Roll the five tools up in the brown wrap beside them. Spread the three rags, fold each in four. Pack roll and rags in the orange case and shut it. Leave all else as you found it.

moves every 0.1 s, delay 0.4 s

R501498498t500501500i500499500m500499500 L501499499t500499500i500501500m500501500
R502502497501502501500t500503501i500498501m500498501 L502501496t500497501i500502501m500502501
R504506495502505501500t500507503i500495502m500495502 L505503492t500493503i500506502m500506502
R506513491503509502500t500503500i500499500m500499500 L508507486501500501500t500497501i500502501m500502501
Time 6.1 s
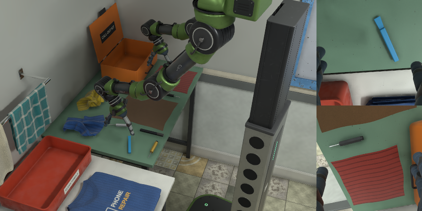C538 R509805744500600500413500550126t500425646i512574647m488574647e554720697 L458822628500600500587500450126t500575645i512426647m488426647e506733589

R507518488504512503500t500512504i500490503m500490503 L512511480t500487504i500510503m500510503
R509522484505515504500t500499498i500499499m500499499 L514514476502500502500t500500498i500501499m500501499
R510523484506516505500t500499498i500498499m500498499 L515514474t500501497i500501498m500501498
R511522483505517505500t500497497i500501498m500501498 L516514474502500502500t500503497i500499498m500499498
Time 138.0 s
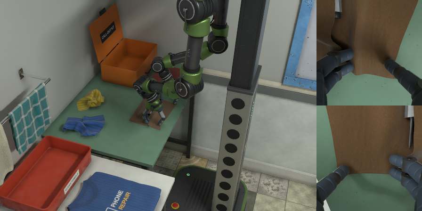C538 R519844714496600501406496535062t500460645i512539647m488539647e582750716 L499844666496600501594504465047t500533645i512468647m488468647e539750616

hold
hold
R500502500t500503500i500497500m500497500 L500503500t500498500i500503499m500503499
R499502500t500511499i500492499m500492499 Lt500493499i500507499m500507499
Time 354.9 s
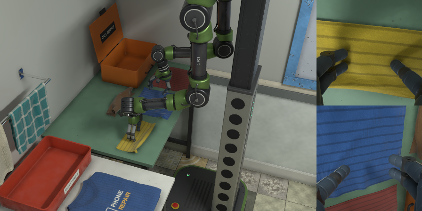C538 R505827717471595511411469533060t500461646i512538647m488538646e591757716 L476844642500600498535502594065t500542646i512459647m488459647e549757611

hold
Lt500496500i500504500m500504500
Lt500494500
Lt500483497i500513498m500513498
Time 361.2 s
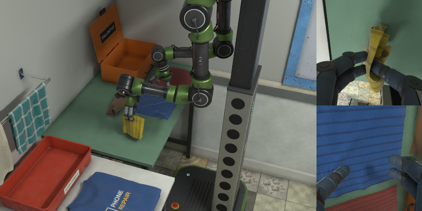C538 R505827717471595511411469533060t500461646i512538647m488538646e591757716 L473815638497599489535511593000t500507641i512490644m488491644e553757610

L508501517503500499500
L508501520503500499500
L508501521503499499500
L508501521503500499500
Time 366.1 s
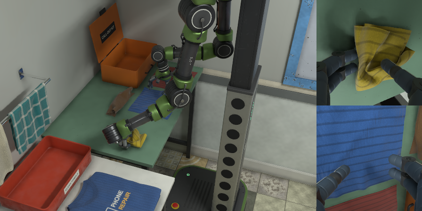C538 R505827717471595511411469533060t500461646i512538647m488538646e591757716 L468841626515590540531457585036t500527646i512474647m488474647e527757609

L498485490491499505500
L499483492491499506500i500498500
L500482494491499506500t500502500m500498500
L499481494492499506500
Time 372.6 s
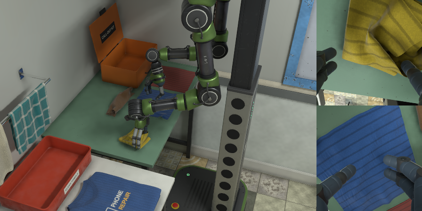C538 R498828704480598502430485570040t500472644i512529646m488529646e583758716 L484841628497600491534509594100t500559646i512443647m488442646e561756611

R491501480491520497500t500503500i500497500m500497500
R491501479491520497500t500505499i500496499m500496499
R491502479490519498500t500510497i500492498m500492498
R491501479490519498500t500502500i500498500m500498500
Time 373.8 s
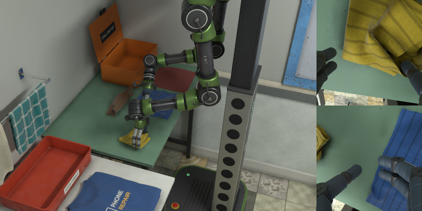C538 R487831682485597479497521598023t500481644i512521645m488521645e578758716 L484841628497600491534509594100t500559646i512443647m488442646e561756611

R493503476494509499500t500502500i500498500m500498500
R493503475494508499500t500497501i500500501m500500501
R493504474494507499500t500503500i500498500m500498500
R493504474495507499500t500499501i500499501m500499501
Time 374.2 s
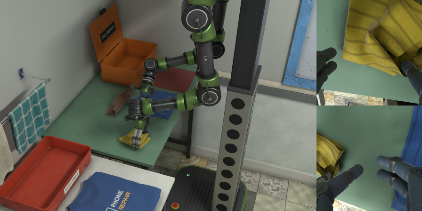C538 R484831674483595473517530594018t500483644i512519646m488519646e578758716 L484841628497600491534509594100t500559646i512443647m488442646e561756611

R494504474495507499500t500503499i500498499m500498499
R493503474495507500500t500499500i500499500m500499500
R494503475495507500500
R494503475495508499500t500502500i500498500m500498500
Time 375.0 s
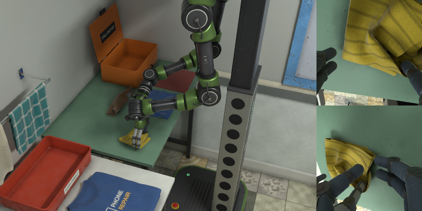C538 R478834656479591465535541585017t500483645i512516646m488517646e572757714 L484841628497600491534509594100t500559646i512443647m488442646e561756611

R497506487497504500500t500498501i500501500m500501501
R498506492
R500506496
R501507498
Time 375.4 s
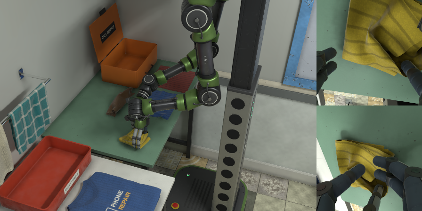C538 R475836647477589461542545579013t500485645i512515647m488515646e568757712 L484841627497600491534509594100t500559646i512443647m488442646e561756611

R501507500
R501508500
R501507500
R501506500
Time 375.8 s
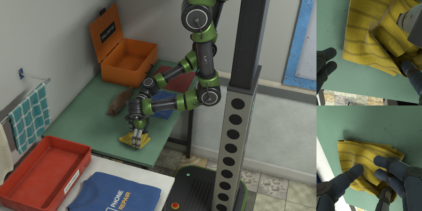C538 R474838645476588460544547577015t500483646i512515646m488515647e566756710 L484841627497600491534509594100t500559646i512443647m488442646e561756611

R501504500
hold
hold
hold
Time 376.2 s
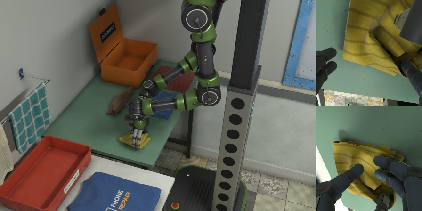C538 R474841644476588460544547577015t500483646i512515646m488515647e564756709 L484841627497600491534509594100t500559646i512443647m488442646e561756611

Rm500503501 L502500499
L504501498
L507501496
Rm500504501 L509501495
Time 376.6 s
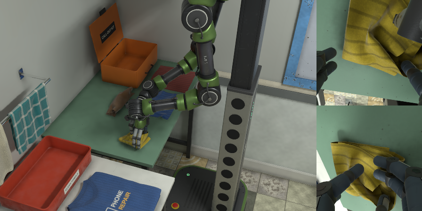C538 R474842644476589460544547577014t500483646i512515646m488513646e563756709 L484841627497600491534509594100t500559646i512443647m488442646e561756611

L510501495
Rm500505501 L510501495
L510501494
L510501494t500500499
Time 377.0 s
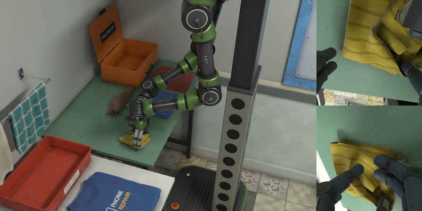C538 R474842644476589460544546577014t500483646i512515646m488513646e563756709 L485841627497600491534509594100t500559646i512443647m488442646e562756612

L510501494
L509501495
L508501495
L507500496
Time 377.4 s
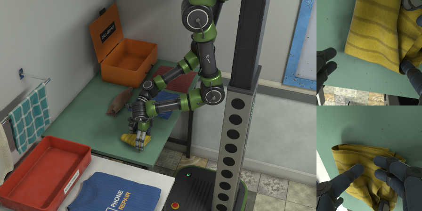C538 R474842644476589460544546577015t500483646i512515646m488515646e563756709 L489842624497600491534509594100t500559646i512443647m488442646e565755612

Rm500502501
Lt500500501
hold
hold
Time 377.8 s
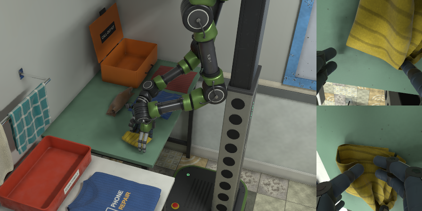C538 R474842644476589460544547577015t500483646i512515646m488516647e563756709 L491842623497600491534509594100t500559645i512443647m488442646e567754613

Rm500501501 Lt500499500
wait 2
R501498501 L501498500
R501495503500500499500i500501500m500502500 L502497500
R501491505499500498500 L503494500
R502488506499499496500t500499500m500502500 L504493500
R502486507500499496500m500500499 L503491500
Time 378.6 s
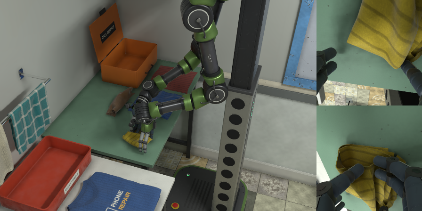C538 R474842644476589460544547577015t500483646i512515646m488516647e563756709 L492842622497600491534509594099t500559646i512443647m488442646e568754614

R502486509500499496500i500501500 L503491500
R503487511501499497500 L502490499500500501500
R504487513502499497500t500498500i500503500m500502500 L502491498501500501500i500501500m500501500
R505488518504498498500 L499490496t500495501i500504501m500504501
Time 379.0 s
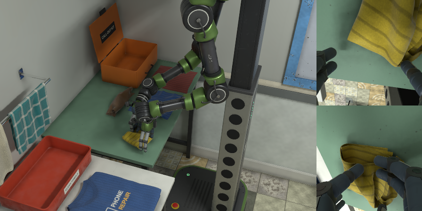C538 R475839646479589459545546577017t500483646i512516646m488517647e565756710 L493840622497600491534509594099t500559646i512443647m488442646e569754614

R506488523505497498500t500496500i500504500m500504500 L497490494502500501500t500497500i500503500m500504500
R508490528507496499500 L493489492502500502500t500496500i500505500m500505500
R509491532508496500500t500496500i500504500m500504500 L491489491503500503500t500497500m500504500
R509491534509496501500 L489489489503500503500t500496500i500504500m500505500
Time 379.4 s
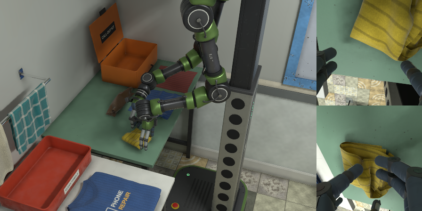C538 R475835650483590460546543578019t500481646i512517646m488518646e567757712 L493837622497600492534509594099t500559646i512443647m488442646e571753614

R510492536509496501500t500496500i500504500m500504500 L489489488504500503500t500492500i500505500m500505500
R510491536509496500500 L488488487504500503500t500496500i500505500m500505500
R511492536509496500500t500496500i500504500m500504500 L488488487504501503500t500494500i500508500m500508500
R510491536510496500500 L487488486504501504500i500505500m500505500
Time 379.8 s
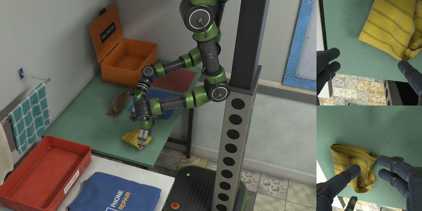C538 R478831660486593467543536583027t500477646i512521646m488522646e572757714 L490833619494600495534507594089t500554646i512448647m488448647e570753616

R510492535510496501500t500497500i500503500m500503500 L487488487504500504500t500496500i500505500m500505500
R508493530508496501500 L490490489503500503500t500496500i500505500m500505500
R507495523506497500500 L492492491502500502500t500496500i500505500m500505500
R504496513504498500500 Lt500496500i500504500m500504500
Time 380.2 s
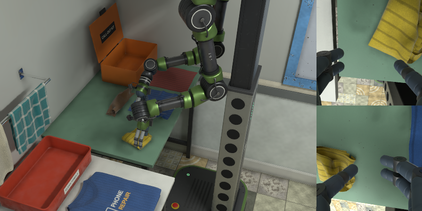C538 R482828675487597478538525589036t500473646i512526646m488526646e579758716 L485829614490599501535503594073t500546646i512456647m488456647e566754619

Lm500503500
Lt500489498i500509499m500509499
R501500500 Lt500496500i500503500m500503500
Lt500501500i500499500m500498500
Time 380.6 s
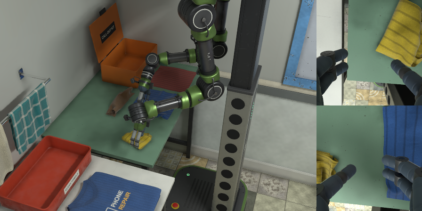C538 R484826684487598485534518592040t500471646i512528646m488528646e582758716 L481826611487599504534501594065t500542646i512460647m488460647e563755620

L501499500
Lm500497500
R502500503501498500500i500501500m500501500 L501499504500502500500
R505500508502495501500 L501500511500505501500
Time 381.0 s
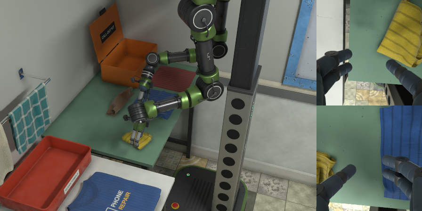C538 R485826684487598486534517593040t500471646i512528646m488528646e582758716 L481826611487599504534501594053t500535645i512465646m488466646e563755620

R508500515504490501500t500498500i500502500m500502500 L501501521499511501500
R511500522506486502500 L502501531498516502500
R513500526508482503500t500497500i500503500m500503500 L502501539497519502500
R514501529509481503500m500502500 L502500542497521502500
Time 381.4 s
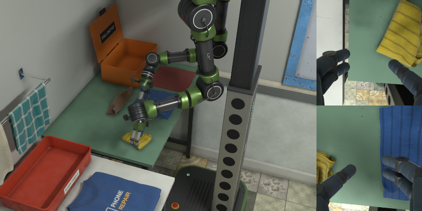C538 R485826685487598487532517593040t500471646i512528646m488528646e582758716 L481826611487599504536501593059t500539646i512463646m488462646e563755620

R514501529510480503500t500497500i500503500m500503500 L502500543498521502500
R514501529510480502500t500498500 L502501542498521502500
R515501529510480502500t500497500i500503500m500503500 L502501542498521502500
R515501529509481502500t500498500i500502500 L502501542498521502500
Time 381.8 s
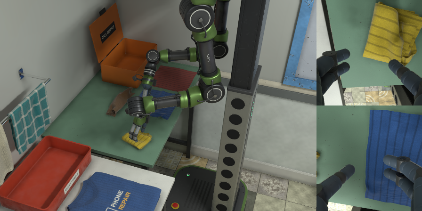C538 R488826693486599492515510598045t500468646i512530646m488530646e583758716 L482826622486599504553504585059t500539646i512463646m488462646e564755616

R515501529509481502500t500497500i500503500m500503500 L502501541498522502500
R514501528509480502500t500498500 L503502540498522502500
R514502527508480502500 L504502538498522502500
R513503525507479501500 L506503537498521502500
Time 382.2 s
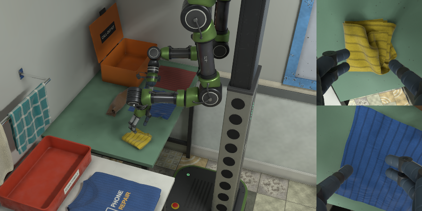C538 R494827704484599501488497599051t500465646i512533646m488533646e586758716 L482827639484599504575509566059t500539646i512463646m488462646e561756609

R514504524507479500500t500499500i500501500m500501500 L507503535497521501500
R513504522506479500500 L507504534497521501500
R513504522506479500500t500499500i500502500m500502500 L507504533497521501500
R513505521505479499500t500499500m500501500 L508505533497521501500
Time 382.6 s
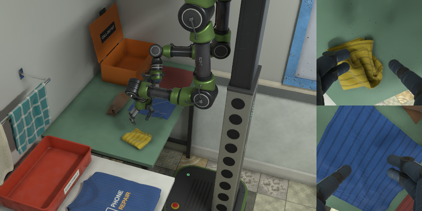C538 R498827713481598506467488594055t500464646i512535646m488535646e587757715 L483828652483598505588513546059t500539646i512463646m488462646e556756607

R514505521505479499500t500499500m500501500 L508504533497521501500
R513505521505479499500t500499500m500501500 L508504533497521501500
R513506521505479499500t500499500i500501500 L508505532497521501500
R513507521505479498500t500499500m500501500 L508507533497521501500
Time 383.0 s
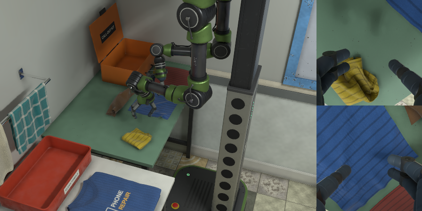C538 R502829722479597507444481581056t500463646i512536646m488536646e588757714 L485829664483598505596515521059t500539646i512463646m488462646e548757608

R513510521504480497500 L508510533497521500500
R512514520503480495500 L509513534496521499500
R510516518502482494500 L509515531496519498500
R507515514502486493500 L509514526497516498500
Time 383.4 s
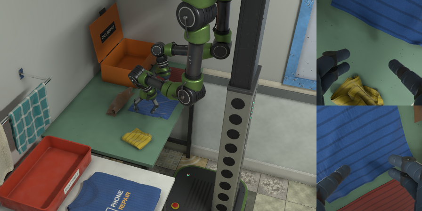C538 R507831729478597507425478562058t500462646i512537646m488537646e588757714 L488831676483598506598517495059t500539646i512463646m488462646e541758613

R505510510501491495500 L507511517498511499500
R503505504501495497500
hold
R501500499
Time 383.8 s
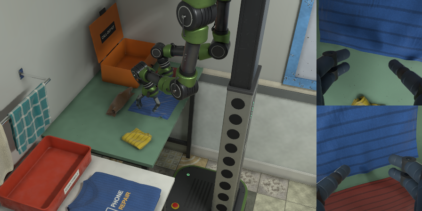C538 R511836736482598505411481542059t500462646i512537646m488537646e586758714 L491836687485599505594516470059t500539646i512463646m488462646e534757622

hold
hold
R500501500500500499500 L500501500500500499500
R500503500499500498500 L500503499500500497500
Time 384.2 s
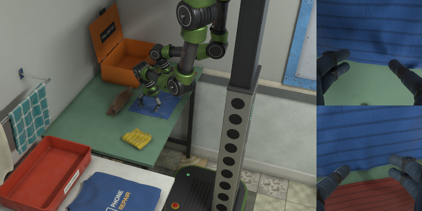C538 R512838738485599505408485536059t500462646i512537646m488537646e583758715 L492838691486599504592515463059t500539646i512463646m488462646e532756627

R500505500499500496500 L500506498499500496500
R501507500498500495500 L500508497498500495500
R500508501498500494500 L500509496498500495500
R500509501498500495500 L500508497498500495500
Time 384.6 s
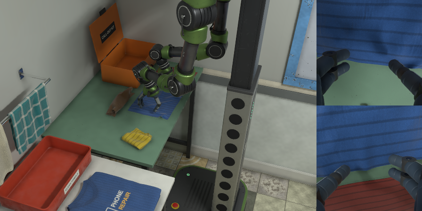C538 R512839738486599505408486536059t500462646i512537646m488537646e582758715 L492839691487599504592513463059t500539646i512463646m488462646e531756627

R500508501498500495500 L500507498499500495500
R501507500 L500507498499500496500
R501506500499500497500 L500507499
R501506499 L501506499499500499500
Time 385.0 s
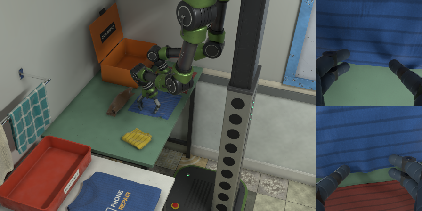C538 R512842738492600503407492536059t500462646i512537646m488537646e579758717 L492842690493600502593508463059t500539646i512463646m488462646e529755629

R500505499500500498500 L501505499
L501504499
R500504499t500499500 L500504499500500500500
hold
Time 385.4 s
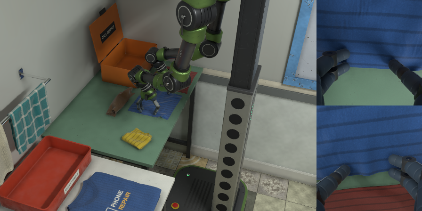C538 R512844739497600501407497536059t500461645i512537646m488537646e574758718 L492844689497600501593503463059t500539645i512463646m488462646e526754632

hold
Rt500499501 Lt500501501
hold
Rt500503501i500497501m500497501 Lt500497500i500503500m500504500
